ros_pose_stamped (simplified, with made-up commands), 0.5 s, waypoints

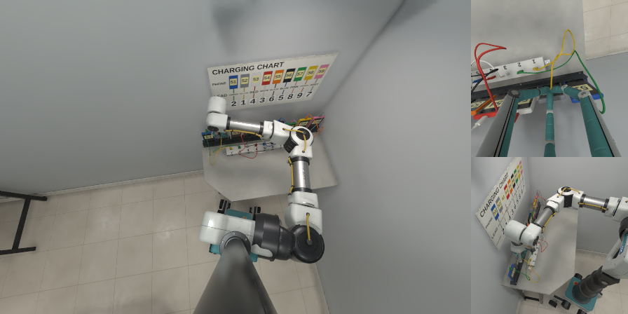R 498 181 164, 6 1 -100, 37 93 3, 0, tips 0 -4 201, 6 5 201, -5 4 200. Base. Camera 39 9 1077, 35 7 -93, 20 -98 0
pose: {position: {x: 0.4981, y: 0.1814, z: 0.1639}, orientation: {x: 0.186, y: 0.982, z: 0.010, w: 0.031}}
gripper: {position: 0.0000}
thumb: {thumb_x: 0.0000, thumb_y: -0.0042, thumb_z: 0.2006}
index: {index_x: 0.0055, index_y: 0.0049, index_z: 0.2011}
middle: {middle_x: -0.0045, middle_y: 0.0038, middle_z: 0.1995}
base: {forward: 0.0000, left: 0.0000, turn_left: 0.000}

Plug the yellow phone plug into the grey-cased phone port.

pose: {position: {x: 0.5098, y: 0.1855, z: 0.1694}, orientation: {x: 0.186, y: 0.982, z: 0.014, w: 0.038}}
thumb: {thumb_x: 0.0000, thumb_y: 0.0033, thumb_z: 0.1979}
index: {index_x: -0.0038, index_y: -0.0020, index_z: 0.1966}
middle: {middle_x: 0.0012, middle_y: -0.0004, middle_z: 0.1968}
base: {forward: 0.0002, left: 0.0001, turn_left: 0.000}
